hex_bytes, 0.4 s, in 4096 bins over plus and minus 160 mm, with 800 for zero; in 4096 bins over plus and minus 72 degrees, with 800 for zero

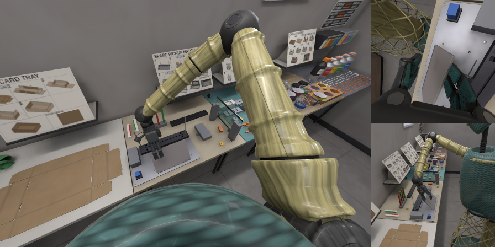R -158 625 343, 18 91 -38, -37 42 83, 60. Base. Head -11 48. Camera 761, 0 75 67, 100 0 0

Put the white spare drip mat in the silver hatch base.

7FBAA098473C80C7FA772800800800800800
